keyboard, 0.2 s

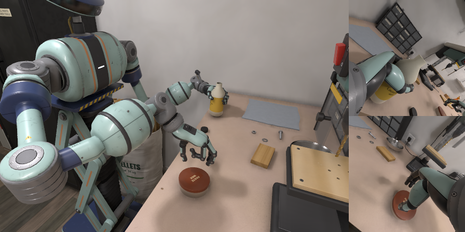R 72 441 509, 8 100 -3, 97 -9 -24, 60, tips 15 9 125, 24 84 125, 6 84 126, -10 40 66. L 216 421 932, -8 11 -99, -100 1 8, 41, tips 15 -19 123, 21 -76 125, 4 -73 125, -12 -79 121. Camera 529, 0 49 87, 100 0 0

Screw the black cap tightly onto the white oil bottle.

R> d10 r9 w40 q6 l5 x5 thumb 0 -5 -1 index 0 -2 0 middle 0 -3 -1 L> r11 x14
